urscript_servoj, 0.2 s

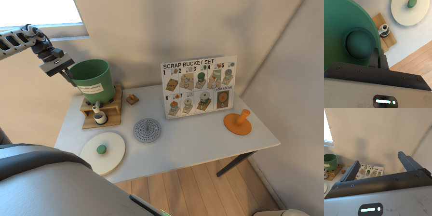R joints 82 54 -14 126 -100 77 7, 390 -180 684, 81 58 -7, 55 -72 43, 110. L joints 72 81 -79 51 -69 91 -134, 357 606 218, 4 -34 -94, -97 19 -11, 4. Torso joints 470. Base. Head 26 49. Camera 111 35 581, 59 29 -75, 44 -90 0
servoj([1.4333, 0.9461, -0.2501, 2.2031, -1.7525, 1.3407, 0.1274]) # right
rq_move(0) # right
servoj([1.2618, 1.4199, -1.3832, 0.8911, -1.2094, 1.5954, -2.3372]) # left
rq_move(246) # left
set_torso([0.470])
set_base([0.000, 0.000, 0.0000])
set_head([0.4514, 0.8501])

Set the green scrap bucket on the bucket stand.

servoj([1.2460, 1.4135, -1.3871, 0.8809, -1.2002, 1.5810, -2.3467]) # left
rq_move(186) # left
set_head([0.4493, 0.8501])
